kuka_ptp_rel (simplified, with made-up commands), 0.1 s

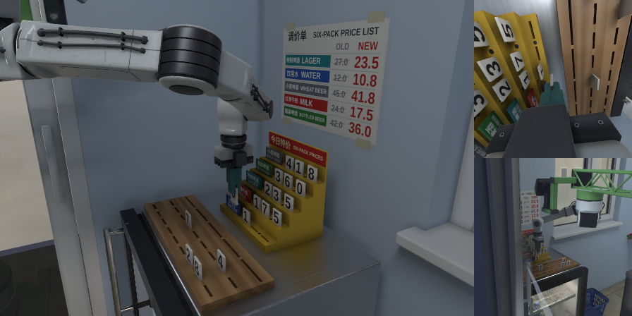R joints 37 89 -112 87 -90 68 -45, 823 52 128, 0 1 -100, -100 -7 0, 4. Torso joints 578. Base. Camera 490 -752 492, 37 88 -30, 92 -40 -1

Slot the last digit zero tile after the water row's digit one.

PTP_REL {A1 0.86, A2 -0.25, A3 0.06, A4 -2.17, A5 0.60, A6 0.10, A7 -3.09}
GRIP(0.0)
